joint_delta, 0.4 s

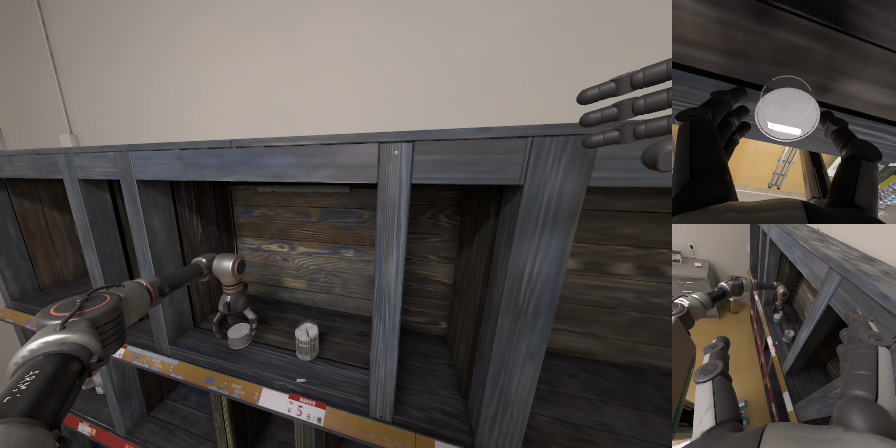R joints 95 33 -15 122 107 -85 104, 394 -104 594, 27 92 -30, 94 -18 29, 126, tips 0 -75 145, 23 74 147, 0 74 147, -23 74 147. L joints 90 60 -95 51 -87 86 -82, 612 591 40, 0 0 -100, 30 -95 0, 82, tips 0 51 145, 23 -49 147, 0 -49 147, -23 -49 147. Torso joints 899. Base. Head 23 13. Camera 137 36 561, 90 37 -23, 38 -92 0

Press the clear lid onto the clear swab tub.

R500500500500500500500500 L497500500499501497499499t500498500i500500499m500500500r500501500 B500500500
